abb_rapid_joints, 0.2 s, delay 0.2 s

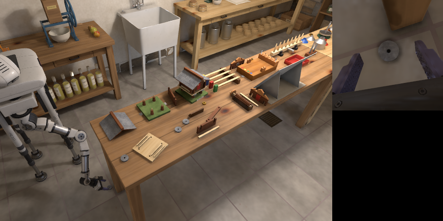R joints -75 56 138 75 162 66 -138, 563 303 80, 7 60 -80, 99 -10 0, 80. Torso joints 280. Base. Camera 1635 234 1873, -61 39 -69, 54 84 0
MoveAbsJ [-74.6,55.7,137.6,75.3,161.5,65.9,-138.1], vmax, fine, tool0;
g_MoveTo 79.5;
Set_torso [280.2];
Set_base [0.0,0.0,0.0];

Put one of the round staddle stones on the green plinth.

MoveAbsJ [-71.4,50.6,136.7,62.2,162.1,58.2,-137.1], vmax, fine, tool0;
g_MoveTo 59.5;
Set_base [0.0,-0.1,0.0];
